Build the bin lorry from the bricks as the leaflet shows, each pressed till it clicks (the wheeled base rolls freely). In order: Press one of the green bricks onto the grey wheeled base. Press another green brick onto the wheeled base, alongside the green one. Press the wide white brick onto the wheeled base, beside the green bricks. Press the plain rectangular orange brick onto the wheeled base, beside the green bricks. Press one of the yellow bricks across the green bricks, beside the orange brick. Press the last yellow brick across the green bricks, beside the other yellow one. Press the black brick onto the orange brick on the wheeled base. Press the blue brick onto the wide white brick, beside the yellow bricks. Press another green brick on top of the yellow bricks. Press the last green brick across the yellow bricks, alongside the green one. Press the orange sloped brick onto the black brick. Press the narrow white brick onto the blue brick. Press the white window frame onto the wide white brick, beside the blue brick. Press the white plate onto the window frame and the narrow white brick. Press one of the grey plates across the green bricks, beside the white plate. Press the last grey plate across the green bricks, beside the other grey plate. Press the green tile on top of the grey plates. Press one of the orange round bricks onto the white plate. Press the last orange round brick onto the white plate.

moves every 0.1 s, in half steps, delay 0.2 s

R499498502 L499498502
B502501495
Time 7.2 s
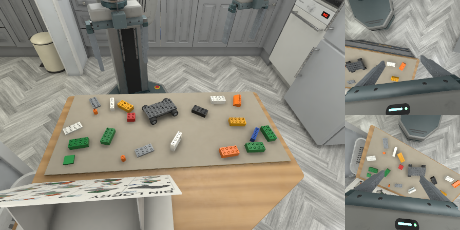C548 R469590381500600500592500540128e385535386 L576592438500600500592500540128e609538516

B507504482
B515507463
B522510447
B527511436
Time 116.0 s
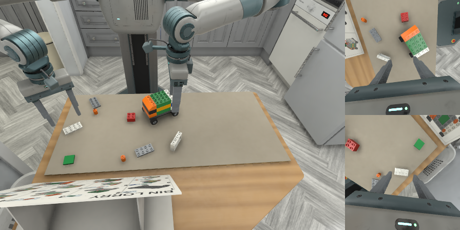C548 R415635359500600500421499439076e342552401 L511620367500600501497499600076e581540416

L516568407497560500500e454554462
R502508501 L512570438497540500500e464548471
L507560467497524500500
L504542485
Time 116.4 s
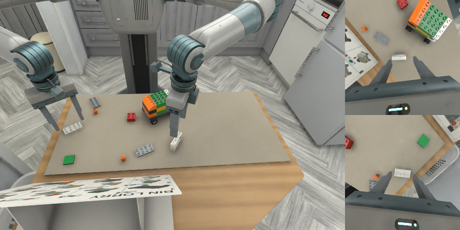C548 R415642361500600500421500439076e342555401 L514629348500600501538499593076e574547409

R500498503 L501524496
hold
L502502501498500499500
L500500503
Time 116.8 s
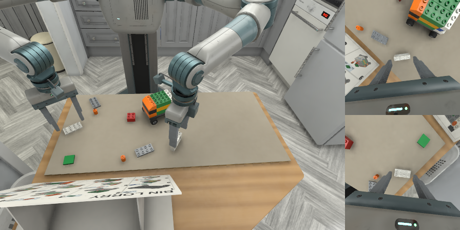C548 R415642361500600500421500439076e342555401 L515636345500600501545500590076e571552407

hold
hold
L500508500
L502518501
L502536501
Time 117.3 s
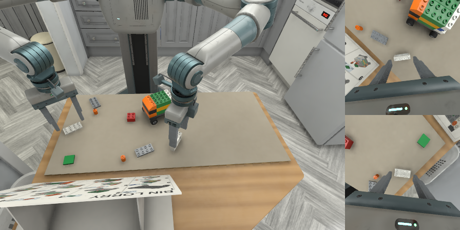C548 R415642361500600500421500439076e342555401 L515636345500600500545500590076e571553407

L500546503
L500538503
L500522503500500500460
L502506501500500500460
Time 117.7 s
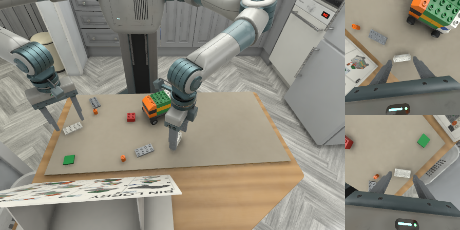C548 R415642361500600500421500439076e342555401 L515641345500600500545500590076e571555407

L499500502499500502460
L499498502499500502490
L500494503500500500490
L500474503500498500490
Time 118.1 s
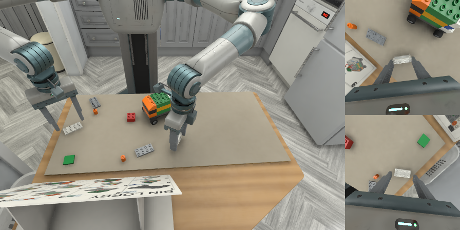C548 R415642361500600500421500439076e342555401 L515644345500600500545500589063e571557407

L500444510500494500500
L499404530500482500500
L497376557500468500500e528424526
L493370590500448500500
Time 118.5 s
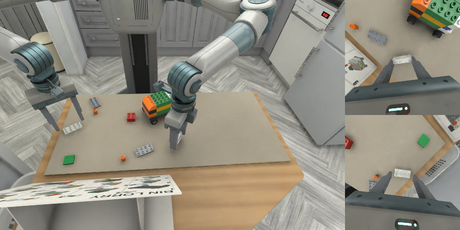C548 R415642360500600500421500439076e342555401 L515641345500600500544500590063e571555407

L493384619500432500500
L490412642503420500500
L491440653503412500500
L489468652504412501500e543458546
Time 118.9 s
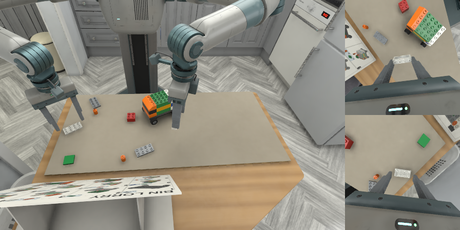C548 R415642361500600500421500439076e342556401 L514622357500600499521501598063e578542413

L491490643502416501500
L492514620503430503500
L493532593503446500500
L496556559503466500500
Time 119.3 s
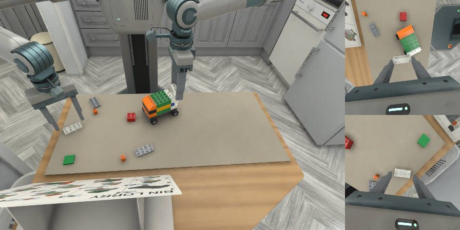C548 R415642361500600500421500439076e342556401 L512614381500600499473501596063e586534421

L497570532
L498568512
L499554504
L500534503
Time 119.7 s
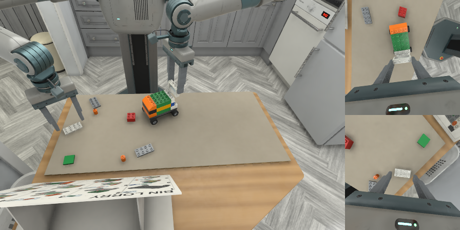C548 R415642361500600500421500439076e342556401 L512622392501600500450501587063e589537422

hold
L499506502499500502500
hold
hold
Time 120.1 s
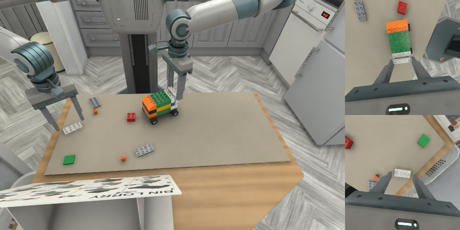C548 R415642361500600500421500439076e342556401 L512629393501600500450500587063e589541421

hold
hold
L500498503
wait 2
L499500502
L496500499
hold
L497500500
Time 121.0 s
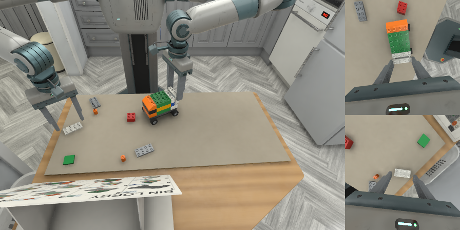C548 R415642361500600500421500439076e342556401 L511629393500600500450500587063e589541421

L499502502
L500506503
L500516503e492506494
L500524503
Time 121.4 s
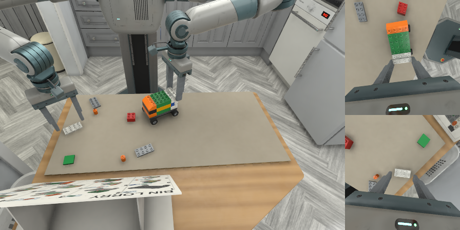C548 R415642361500600500421500439076e342556401 L511630392500600500450500587063e588542421

L500524503
L502520504
L503508503
L505500504
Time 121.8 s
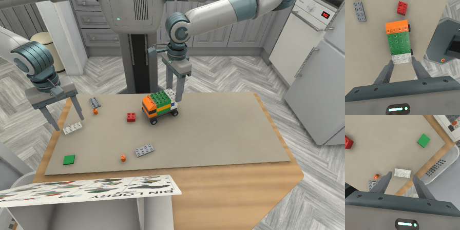C548 R414642361500600500421500439076e342556401 L511631392500600499450500587063e588542421

L502498504
hold
hold
hold
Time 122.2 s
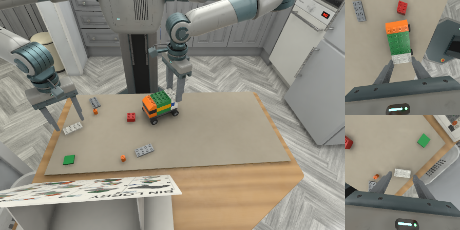C548 R415643361500600500421500439076e342556401 L511631393500600500450500587063e588542421

hold
hold
hold
R499506502
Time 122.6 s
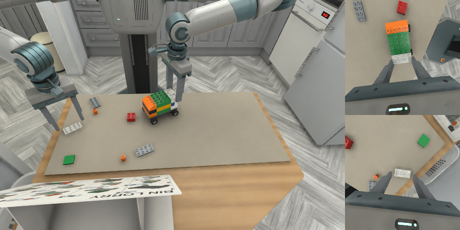C548 R415642361500600500421500439076e342556401 L511631393500600500450500587063e588542421

R499518502
R499534502
R500542503
R502534501
R502518501500498500460 L502500501500500500510
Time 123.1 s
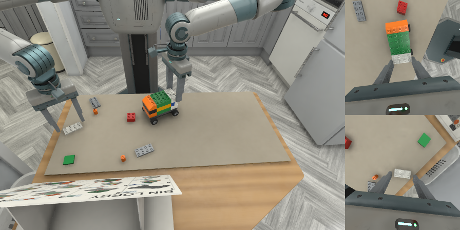C548 R414645361500600500421500439076e342557401 L511631393500600500450500587063e588542421

R502504501500500500460
R500498503500500500460
R500498503500500500490
R500494503498500499490 L499494502
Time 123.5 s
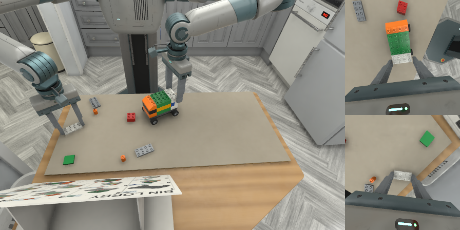C548 R415649361500600500421500439063e343560400 L511631393500600500450500586073e588542421

R503474503498498499490 L499472502
R512448505500494500500 L503446500
R535414514500484500500 L523424488
R565394522500472500500 L550418471500500500517
R599390534500458500500e565440468 L588428446e542476547
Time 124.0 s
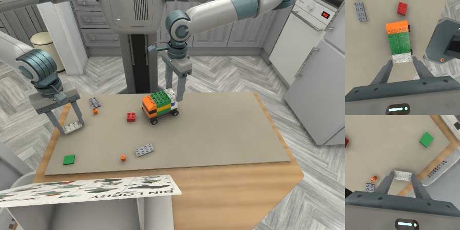C548 R415646361500600500422500438063e342558401 L511628393500600500450500587073e588540421

R623400542502446501500e588442459 L621446426e549490553
R642418547502438501500e608450454 L645466412e549506551
R651434552502434501500e621462454 L654482407e544516544
R656450553500430500500e629472456 L654494407
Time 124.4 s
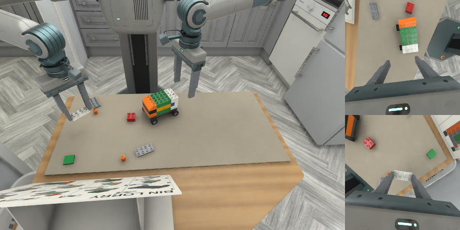C548 R428630365500600500436500423063e350549397 L522616385500600500450500587090e595536428

R657460554500430500500e637482460 L646500410
R659470555501428498500e644488466 L629504422
R660480557501430498500 L606506434
R662488555501428498500 L579506451
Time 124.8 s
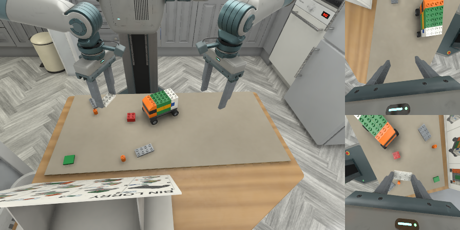C548 R453620373499600500469500405063e371543389 L547614370499600501450499587090e601539435

R659494555500430497500 L556504466
R653504553500432497500 L531500481
R644510551500436497500
R625520543498444499500
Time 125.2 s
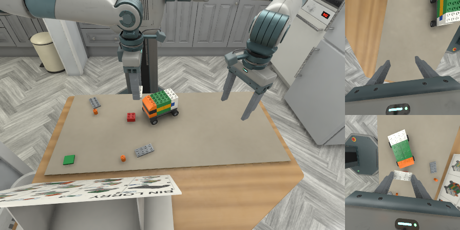C548 R480618381499600501509501400063e396542385 L562616360499600501450499587090e602541435

R603524535498454499500
R569528526498468499500
R541528516500480497500
R519520508500490497500
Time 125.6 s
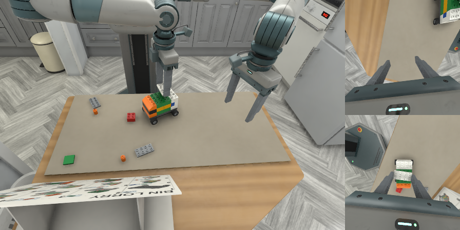C548 R502621389499600500542501409063e418546386 L564616359500600500450500587090e602541435

hold
hold
hold
hold
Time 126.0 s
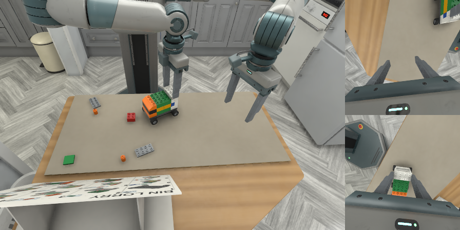C548 R508625390500600500550500413063e423549387 L564616359500600500450500587090e602541435

L499498502
hold
R496498502 L497498500
hold
L494496501
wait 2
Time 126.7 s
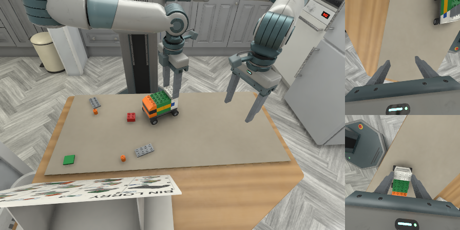C548 R508625390500600500550500413063e423549387 L564616359500600500450500587090e602541435

hold
L499498502
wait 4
R497502503
R497504503
hold
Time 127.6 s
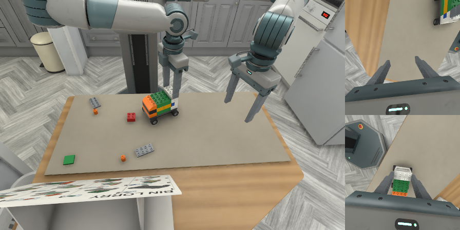C548 R507625390500600500550500413063e423549387 L564616359500600500450500587090e602541435

hold
R499502502
R499508502
R499524502
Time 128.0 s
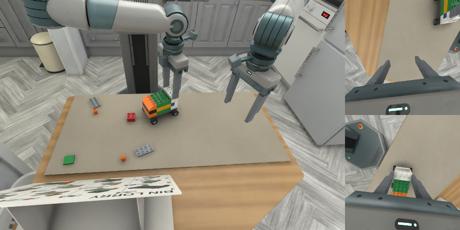C548 R507625391500600500550500413063e423549387 L564616359500600500450500587090e602541435

R497538500
R496540502
R497532500
R497518500
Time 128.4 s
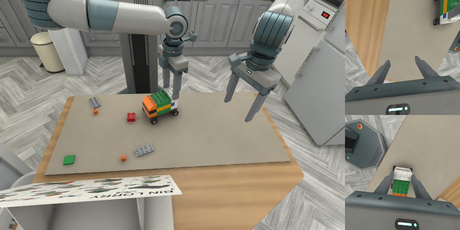C548 R508627391501600500550500413063e423550386 L564615359500600500450500587090e602541435

R496502502
R496500502
hold
hold
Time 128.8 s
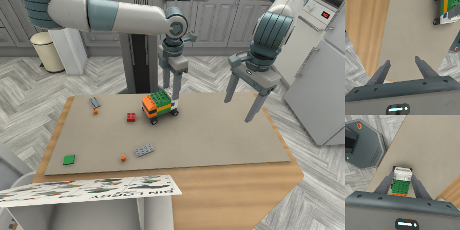C548 R508627391501600500550499413063e423551386 L564616359500600500450500586090e602542435

hold
hold
hold
hold
R496500502502500501510
